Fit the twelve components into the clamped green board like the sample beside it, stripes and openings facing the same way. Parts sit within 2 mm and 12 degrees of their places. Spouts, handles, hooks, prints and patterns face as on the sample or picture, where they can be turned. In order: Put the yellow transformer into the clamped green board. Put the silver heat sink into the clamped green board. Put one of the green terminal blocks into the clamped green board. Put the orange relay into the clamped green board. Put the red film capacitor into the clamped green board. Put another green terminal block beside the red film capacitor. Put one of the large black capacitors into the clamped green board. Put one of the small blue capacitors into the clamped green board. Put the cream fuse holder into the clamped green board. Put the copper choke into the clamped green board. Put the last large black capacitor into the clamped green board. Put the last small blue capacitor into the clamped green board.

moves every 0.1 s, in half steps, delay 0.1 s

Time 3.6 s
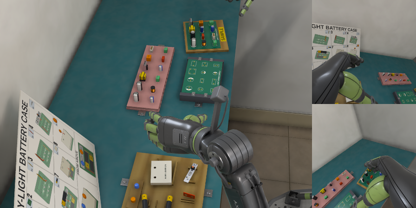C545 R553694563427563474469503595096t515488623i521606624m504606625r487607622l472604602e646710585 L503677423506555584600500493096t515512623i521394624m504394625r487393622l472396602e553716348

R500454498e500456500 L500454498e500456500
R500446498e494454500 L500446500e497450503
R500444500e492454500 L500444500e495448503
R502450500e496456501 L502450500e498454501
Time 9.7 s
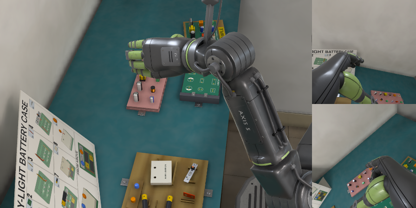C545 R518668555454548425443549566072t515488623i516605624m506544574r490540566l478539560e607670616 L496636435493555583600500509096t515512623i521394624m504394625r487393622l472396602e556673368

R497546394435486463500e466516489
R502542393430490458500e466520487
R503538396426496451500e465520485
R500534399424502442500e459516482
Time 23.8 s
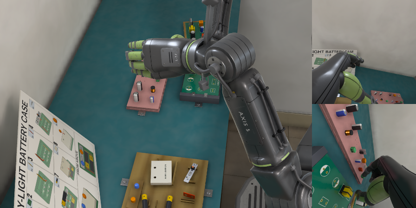C545 R508734539512574566402499519022t515521624i515573625m507543574r490540565l478540557e550666569 L496636435493555583600500509096t515512623i521394624m504394625r487393622l472396602e556673368

R414500516498498500500
R416504516
R422508516
R435512513
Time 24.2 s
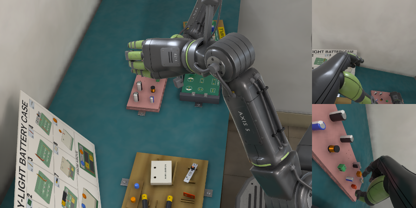C545 R490734543513574566402500519022t515521624i515573625m507544574r490540566l478539559e548667565 L496636435493555583600500509096t515512623i521394624m504394625r487393622l472396602e556673368

R448514510
R469512507
R489508503
R498504501
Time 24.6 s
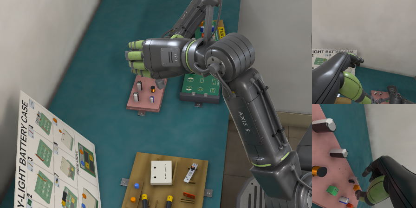C545 R478737545512574566402500519022t515521624i515573625m507544574r490540566l478539559e547671559 L495636435493555583600500509096t515512623i521394624m504394625r487393622l472396602e557673368

hold
hold
hold
R502504507t500505500i499495500
R503512513
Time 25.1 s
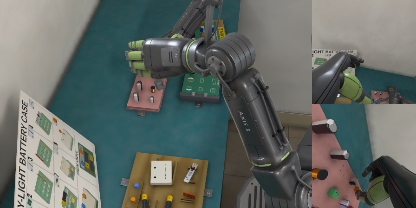C545 R477738545512574566402499518022t515521624i515573625m507544574r490540566l478539559e547671558 L496636435493555583600500509096t515512623i521394624m504394625r487393622l472396602e557673368

R503520513i500495500
R501524511t500504500i500494500
R500520506t500504500i500494500
R501512502i500494500
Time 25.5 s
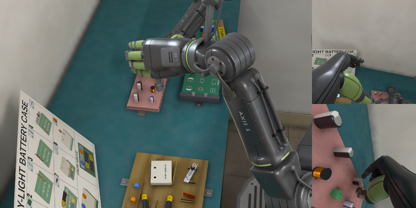C545 R477742547512574566402499518014t515526624i515567626m507544574r490540566l478539559e547674559 L496636435493555583600500509096t515512623i521394624m504394625r487393622l472396602e557673368

Rt500504500i501494500
R504500501t500504500i501494500
Rt500504500i501494500
Rt500504500i501494500
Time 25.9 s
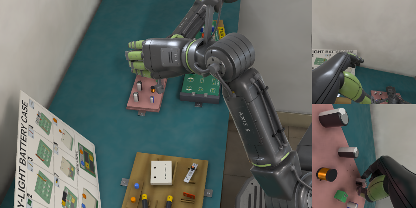C545 R477744547512574566402499518006t515531624i516560626m507544574r490540566l478539559e548675559 L496636435493555583600500509096t515512623i521394624m504394625r487393622l472396602e557673368

R502498500t500501500i500497499
Rt501505498i501493497m500500499r500500499
R502492500t501509497i501490496m500500497r500500497l501500497
R504484501t501510497
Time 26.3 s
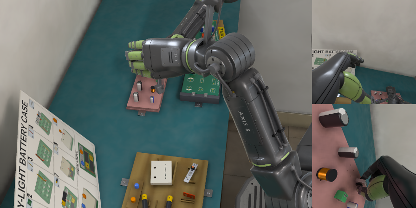C545 R477744547512574566402499518004t515532625i516557626m507544574r490540566l478539559e548675558 L496636435493555583600500509096t515512623i521394624m504394625r487393622l472396602e557673368

R506474501t501510497i502490497m500500497r500500497e500480506
R512468503m500500497r500500497l501501498e500474510
R528466503m500500497r500500497l501501498
R549470504m500500497r500500497l500500498
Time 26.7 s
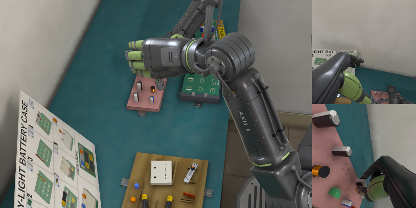C545 R478739547511575566402499518002t515533624i516557626m507544570r490540562l479540556e547671560 L496636435493555583600500509096t515512623i521394624m504394625r487393622l472396602e557673368

R567476504m500500497r500500497l500500498
R581486506
R592494504m500500497r500501497l500501498e517488541
R596498503e518494537
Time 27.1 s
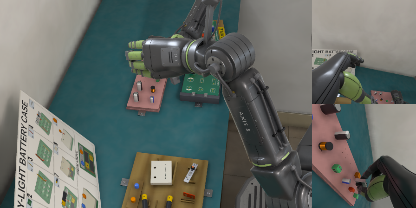C545 R491735547511575566402499518002t515533624i517557626m507544567r490540559l479540553e550667570 L496636435493555583600500509096t515512623i521394624m504394625r487393622l472396602e557673368

R594504505m500500497l500501498e515498531
R588508503
R575512504m500501498r499501499l500501499
R559512504499500498500
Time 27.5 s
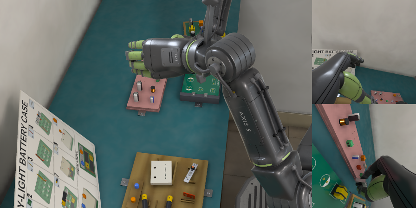C545 R508735548511575566402499518002t515533624i517557626m507544564r491541557l478541551e554667577 L496636435493555583600500509096t515512623i521394624m504394625r487393622l472396602e557673368

R536514503
R518510500r500502499
R508504500
hold
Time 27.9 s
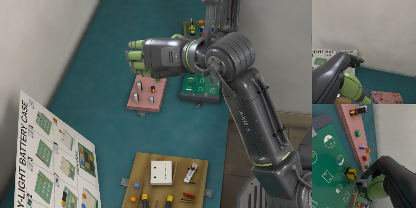C545 R519738548512575565402500518003t515533624i517557626m507545563r490542556l478542551e556669580 L496636435493555583600500509096t515512623i521394624m504394625r487393622l472396602e557673368

hold
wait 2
R501500502501502504500
R501500502500502508500
R501500502500502508500
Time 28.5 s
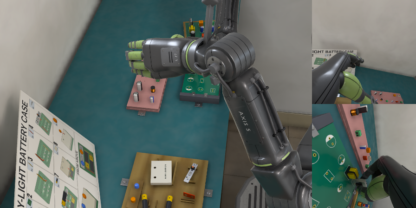C545 R519739548511575566402499518003t515533624i517557626m507545563r490543556l478542551e555669579 L496636435493555583600500509096t515512623i521394624m504394625r487393622l472396602e557673368

R501502504
R501504502
R501504502
R502506500
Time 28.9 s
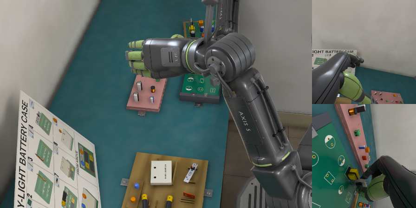C545 R519739549509575565402495519003t515533624i517557626m507545563r490543556l478542551e556670579 L496636435493555583600500509096t515512623i521394624m504394625r487393622l472396602e557673368

R502506500
R502504500
R501502502
hold
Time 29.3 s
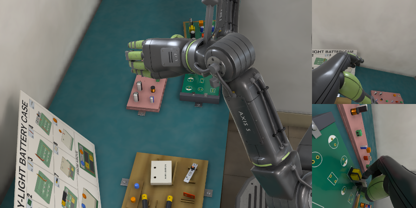C545 R519741549509575565402495519003t515533624i517557626m507545563r490543556l478542551e556671579 L496636435493555583600500509096t515512623i521394624m504394625r487393622l472396602e557673368

hold
Rt502507498i501492497
R502496500t500502499i500497499
Rt500499500i500501500
R501496502t500497500i500503500
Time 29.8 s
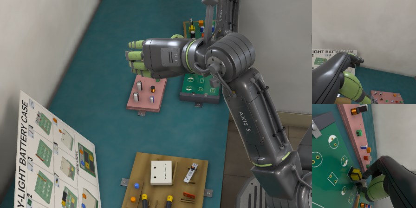C545 R519741549510575565402496519004t515532624i516557626m507545563r490543556l478542551e556671579 L496636435493555583600500509096t515512623i521394624m504394625r487393622l472396602e557673368

R501492502t500496500i500505500
R502484500t500487500i499516499m500499505r500498504l500498504
R502476500t500491500i499513500m500499504l500499503e499482504
R499470504t500495500i499509500m500499508r500498507l501498506e500478506
